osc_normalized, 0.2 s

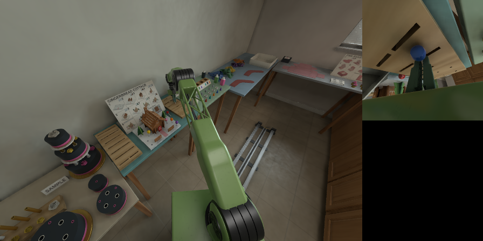R 1021 184 876, -43 -12 -89, 27 -96 0, 5. Base. Camera 21 189 1633, 70 -5 -71, -7 -100 0

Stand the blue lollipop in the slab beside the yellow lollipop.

[-0.007, -0.003, 0.059, 0.000, 0.000, 0.000, 1.00, 0.000, 0.000, 0.000]
